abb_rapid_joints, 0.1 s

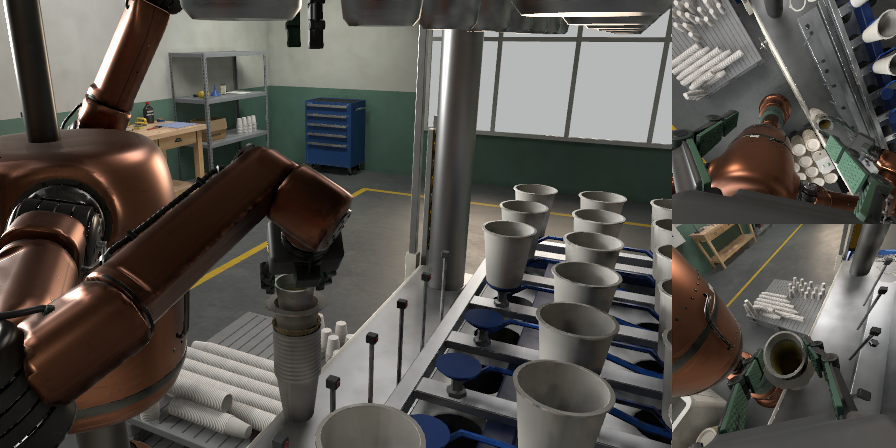R joints -13 87 36 135 136 -71 -41, 348 -270 92, 9 74 -67, 99 -13 0, 66. L joints 153 32 -102 59 155 -109 60, 431 -33 437, 0 0 -100, 0 -100 0, 138. Torso joints 675. Camera 159 -1054 455, 29 90 -32, 95 -31 0
T_ROB_R: MoveAbsJ [-13.3,87.1,35.9,134.5,136.0,-70.9,-41.1], vmax, fine, tool0;
T_ROB_R: g_MoveTo 65.9;
T_ROB_L: MoveAbsJ [153.4,31.8,-101.8,59.0,154.5,-109.2,59.7], vmax, fine, tool0;
T_ROB_L: g_MoveTo 138.0;
Set_torso [675.2];

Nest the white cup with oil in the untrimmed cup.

T_ROB_R: MoveAbsJ [-13.3,87.1,35.7,134.4,135.9,-70.9,-41.2], vmax, fine, tool0;
T_ROB_R: g_MoveTo 64.0;
T_ROB_L: MoveAbsJ [153.4,31.8,-101.8,58.9,154.5,-109.3,59.7], vmax, fine, tool0;
